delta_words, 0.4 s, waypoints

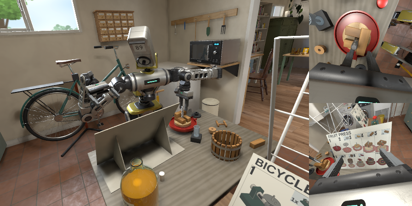R -255 276 740, 67 41 -62, -69 3 -72, 110. L 164 438 937, -6 100 -4, -54 1 84, 37. Base. Camera 570, -2 39 92, 100 6 0

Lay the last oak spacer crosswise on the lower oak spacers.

R right 0 L right 54 up 24 near 35 tipnear 6 ccw 9 tipright 2 open 12 B500500500
